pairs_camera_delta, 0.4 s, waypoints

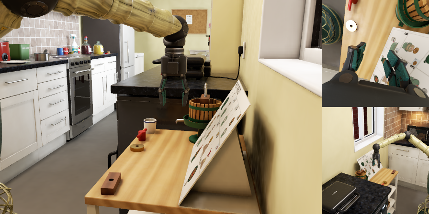R 43 -24 1003, 0 98 22, 99 4 -14, 60. Camera 400, 1 -98 -22

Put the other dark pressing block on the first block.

position x=-81 y=+87 z=-84 rotation rx=-0.2 ry=-2.3 rz=+0.0
